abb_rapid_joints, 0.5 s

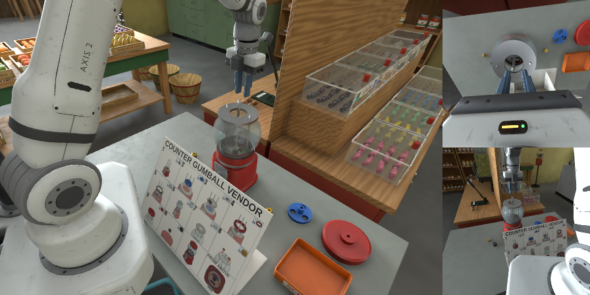R joints -26 25 96 0 59 6, 546 239 393, 0 1 -100, 34 -94 0, 24. Torso joints 599. Base. Camera 191 -361 722, 34 70 -63, 91 -42 2
MoveAbsJ [-26.0,25.1,95.9,0.3,58.8,5.9], vmax, fine, tool0;
g_MoveTo 24.3;
Set_torso [599.1];
Set_base [0.0,0.0,0.0];

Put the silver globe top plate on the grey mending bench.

MoveAbsJ [-26.8,25.0,96.1,0.6,58.7,6.6], vmax, fine, tool0;
Set_base [0.1,0.0,0.0];
